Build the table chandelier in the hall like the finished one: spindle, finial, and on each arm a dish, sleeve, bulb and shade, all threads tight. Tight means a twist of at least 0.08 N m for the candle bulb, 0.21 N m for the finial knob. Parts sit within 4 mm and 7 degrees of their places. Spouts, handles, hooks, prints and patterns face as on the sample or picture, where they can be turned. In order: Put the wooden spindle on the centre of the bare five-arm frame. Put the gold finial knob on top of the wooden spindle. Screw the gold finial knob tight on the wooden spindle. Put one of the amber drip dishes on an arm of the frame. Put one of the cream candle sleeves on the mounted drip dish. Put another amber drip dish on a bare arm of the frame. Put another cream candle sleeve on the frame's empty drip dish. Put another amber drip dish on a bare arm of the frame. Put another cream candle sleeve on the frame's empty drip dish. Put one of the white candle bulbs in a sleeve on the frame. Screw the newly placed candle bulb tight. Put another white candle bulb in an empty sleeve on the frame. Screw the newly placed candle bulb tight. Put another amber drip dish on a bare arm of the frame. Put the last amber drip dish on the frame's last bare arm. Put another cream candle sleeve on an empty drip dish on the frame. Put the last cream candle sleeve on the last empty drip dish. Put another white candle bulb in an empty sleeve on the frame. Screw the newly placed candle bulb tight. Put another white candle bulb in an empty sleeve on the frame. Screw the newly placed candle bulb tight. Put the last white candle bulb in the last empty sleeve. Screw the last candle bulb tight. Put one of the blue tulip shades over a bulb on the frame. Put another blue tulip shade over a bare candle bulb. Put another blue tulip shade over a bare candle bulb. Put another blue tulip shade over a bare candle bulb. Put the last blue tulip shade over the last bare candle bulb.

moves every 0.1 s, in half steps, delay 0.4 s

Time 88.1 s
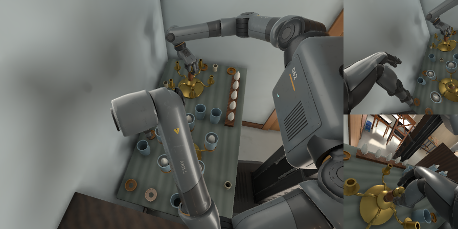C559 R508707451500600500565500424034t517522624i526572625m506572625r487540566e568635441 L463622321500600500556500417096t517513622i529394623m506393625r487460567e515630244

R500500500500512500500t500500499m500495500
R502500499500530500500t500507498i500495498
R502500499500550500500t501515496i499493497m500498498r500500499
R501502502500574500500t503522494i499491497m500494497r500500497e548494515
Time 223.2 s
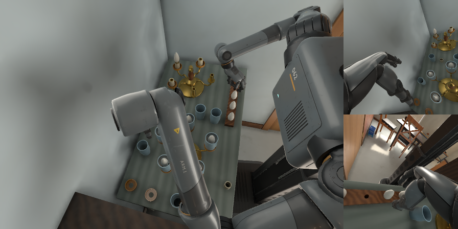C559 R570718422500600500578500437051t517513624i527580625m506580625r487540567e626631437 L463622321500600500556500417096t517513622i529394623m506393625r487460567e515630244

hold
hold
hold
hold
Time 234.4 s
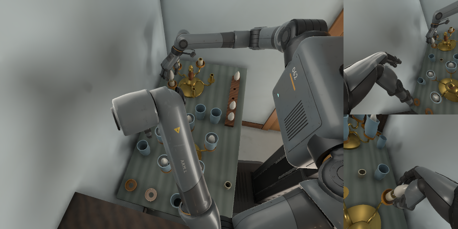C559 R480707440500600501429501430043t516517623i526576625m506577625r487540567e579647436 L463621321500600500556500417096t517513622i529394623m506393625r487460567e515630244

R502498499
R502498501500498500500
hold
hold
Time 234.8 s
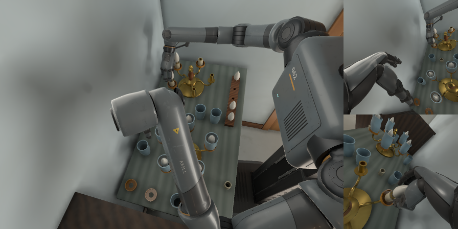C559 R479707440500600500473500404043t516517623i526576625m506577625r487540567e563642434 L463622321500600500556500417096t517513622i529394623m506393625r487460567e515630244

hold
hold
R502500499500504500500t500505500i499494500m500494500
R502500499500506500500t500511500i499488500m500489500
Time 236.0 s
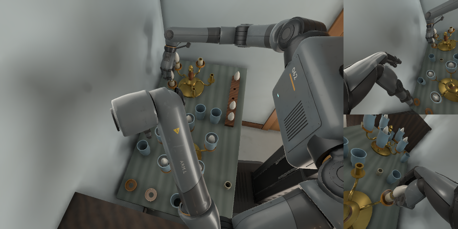C559 R480707440501600500442501419028t516522624i525567625m506567624r487540566e571645436 L463622321500600500556500417096t517513622i529394623m506393625r487460567e515630244

R501500498501606502500t502513497m500494498r500500497
R501500498501608502500r500500497
R502500499501608502500
R502500499502610501500r500501497
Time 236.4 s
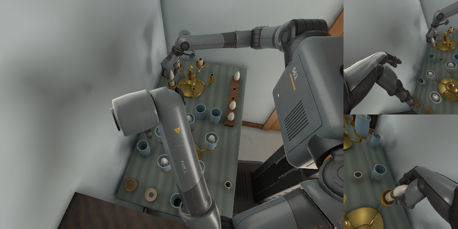C559 R480707440501600500401501484026t516524623i525567625m506567624r487540562e589651434 L463622321500600500556500417096t517513622i529394623m506393625r487460567e515630244

R501500498502610499500
R501500498502610499500
R501500498502610499500i499490498r500501499
R501500498501608498500
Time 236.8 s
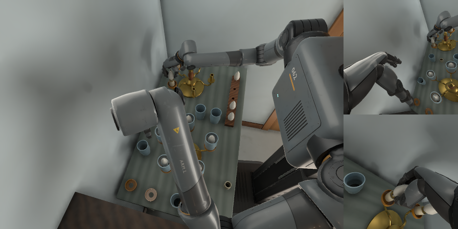C559 R480707441500600499415500553026t517525623i525568625m506566624r487540559e590665418 L463622321500600500556500417096t517513622i529394623m506393625r487460567e515630244

R501500498501594498500
R501498498501572498500
R501498498501542498500
hold
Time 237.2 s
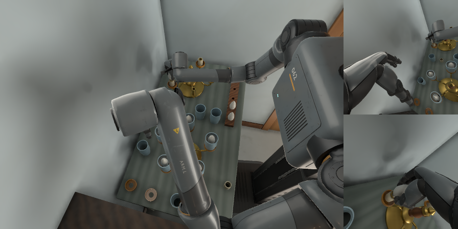C559 R480707441499600499490501600026t517524623i525567625m506566624r487542557e574671401 L463622321500600500556500417096t517513622i529394623m506393625r487460567e515630244

hold
hold
R501498498500496500500t501510498i499492498m500495498r500501499
R502498499500494500500t500504499i500497499m500498499r500501500
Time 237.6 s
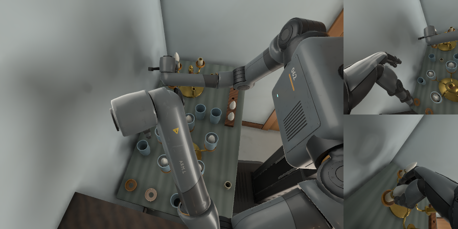C559 R480707441500600500516500599026t517524623i525567625m506566624r487542557e564669396 L463622321500600500556500417096t517513622i529394623m506393625r487460567e515630244

R502498499500490500500t500499500i500501500m500501500r500499500
R501498498500484500500t500499500i500501500r500499501
R502500499500464500500t500498500i500502500m500502500e536506523
R500500500500442500500t500498500i500502500m500502500
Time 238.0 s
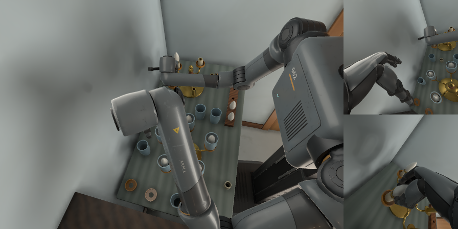C559 R480707441500600500514500599027t517524623i525568625m506566624r486543557e564669396 L463622321500600500556500417096t517513622i529394623m506393625r487460567e515630244

R500500500500418500500t500495500i501505500m500506500r500500501
R500500500499400498500t500494500i501507499m500507500r500499504
R502498501498394501500t500497500m500506500r500499505e582482566
R501498502498392501500t500499500i500502500r500499506
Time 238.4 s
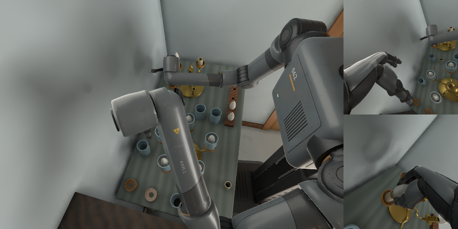C559 R480707440500600500479500598033t517521623i526571625m506569624r487542558e572671401 L463622321500600500556500417096t517513622i529394623m506393625r487460567e515630244

R500500500498392501500r500499505
R498500501498392501500
R499498502498392501500r500500502
R499498502498392501500
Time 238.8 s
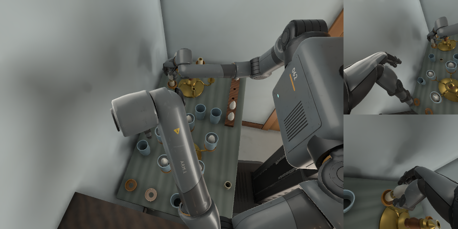C559 R480707441501600500421500561043t517517623i526577624m506576624r487541563e588667414 L463622321500600500556500417096t517513622i529394623m506393625r487460567e515630244

R499498502498396499500
R499498502498398499500
R496496501498396501500e418470511
R498494499498394501500
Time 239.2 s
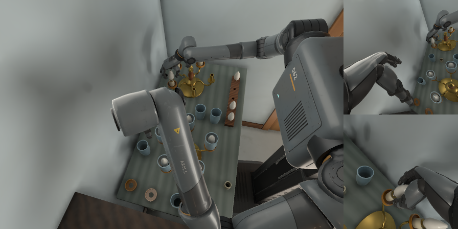C559 R480708440501600501403501474043t517517623i526577625m506576624r487540566e591652433 L463622321500600500556500417096t517513622i529394623m506393625r487460567e515630244

R497494497496408499500
R497496497498428499500
R499496498499458498500
hold
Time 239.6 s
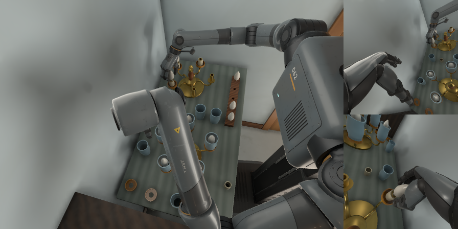C559 R480707440499600501450501414043t517517623i526577625m506576624r487540566e575644437 L463622321500600500556500417096t517513622i529394623m506393625r487460567e515630244

hold
R502500499500500500500
hold
Rt500502500i500497500m500498500
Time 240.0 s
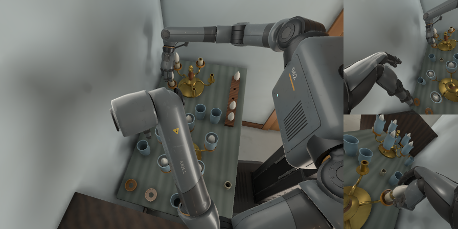C559 R479707440500600500474500404043t517517623i526577625m506576624r487540566e563641435 L463622321500600500556500417096t517513622i529394623m506393625r487460567e515630244

R500500500500504500500t500508500i499491500m500492500
R500500500500506500500t500512500i499487500m500488500
R500500500500508500500t500511500i499494500m500490500
R500498500500510500500t500497500m500495500
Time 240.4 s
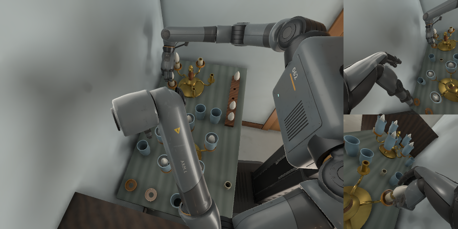C559 R480707440500600500474500404042t517517623i526576625m506576624r487540566e563641435 L463622321500600500556500417096t517513622i529394623m506393625r487460567e515630244

R500500500500530500500t501503499i500495499m500500499
R500500500500554500500t502509498i499492498m500497498r500500498
R502500501500580500500t502516497i499491498m500495498r500500497
R503500503501598502500t502517496r500500497
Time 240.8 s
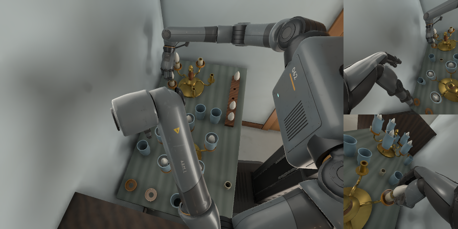C559 R480707440500600500468500405029t516522624i525568625m506567625r487540566e565642435 L463622321500600500556500417096t517513622i529394623m506393625r487460567e515630244

R504500501501602502500i499490497m500495498r500500497
R502500499501600502500r500500497
R502500499501600502500t502514497m500493498r500500497e551548462
R501500498501602502500m500494498r500500497
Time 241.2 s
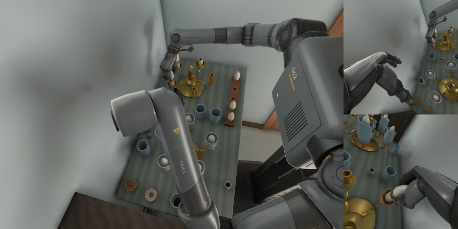C559 R480707440501600500422501437026t516524624i525567625m506566624r487540564e581645437 L463622321500600500556500417096t517513622i529394623m506393625r487460567e515630244

R501500498502606501500
R502500499502608501500r500501498
R502500499502610499500
R501500498502610499500
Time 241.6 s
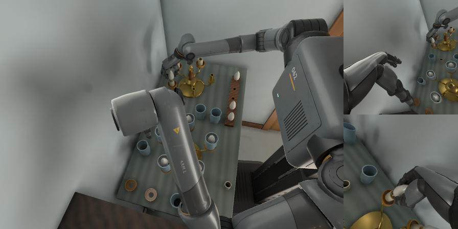C559 R480707441500600499402500518026t516524623i525567625m506566624r487540560e593655430 L463622321500600500556500417096t517513622i529394623m506393625r487460567e515630244

R501500498502610499500r500501498
R501500498502610499500e409516437
R501498498501598498500
R501498498501580498500
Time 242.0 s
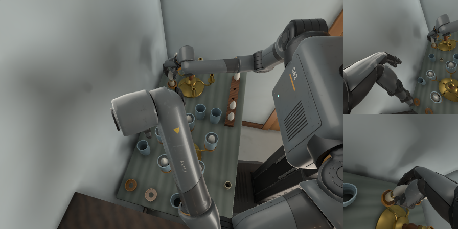C559 R480707441499600499447500585026t516524623i525567625m506566624r487541558e585668412 L463622321500600500556500417096t517513622i529394623m506393625r487460567e515630244

R501498498501552498500
R501498498501522498500
hold
R501498498500500500500
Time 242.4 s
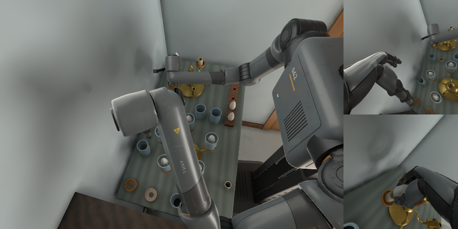C559 R480708441499600500507500600026t516524623i525567625m506566624r487542556e568669400 L463622321500600500556500417096t517513622i529394623m506393625r487460567e515630244

Rt503514497r500501500
R501498498500498500500t501507499i500495499m500497499
R501498498500494500500t499500500i500501500m500501500r500499500
R501498498500492500500t500499500r500499500
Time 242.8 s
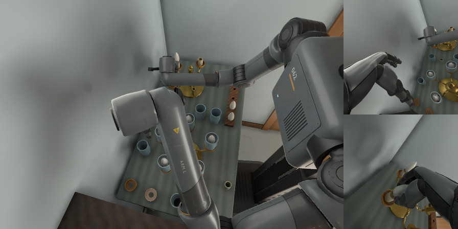C559 R480708441500600500516500599026t516524623i525567625m506566624r487542556e564669399 L463622321500600500556500417096t517513622i529394623m506393625r487460567e515630244

R502498499500488500500t500498500i500501500m500501500
R500500500500472500500t500498500i500501500m500502500
R500500500500452500500t500497500i500502500m500503500
R500498500500428500500t500494500i501509499m500509500r500499504e568502541
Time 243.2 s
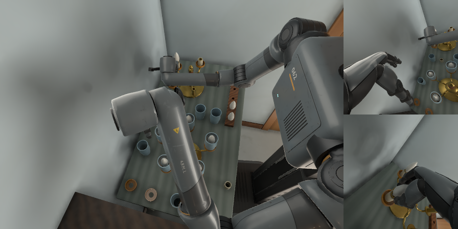C559 R480708440500600500512500599029t516523624i526569625m506568624r487542556e565669399 L463622321500600500556500417096t517513622i529394623m506393625r487460567e515630244

R501500502500406500500t500496500i501507499r500498506
R502500501500396500500i500504500m500505500r500498506
R502500501498394501500m500501500r500500506
R501500502498392499500i500499500e559454581
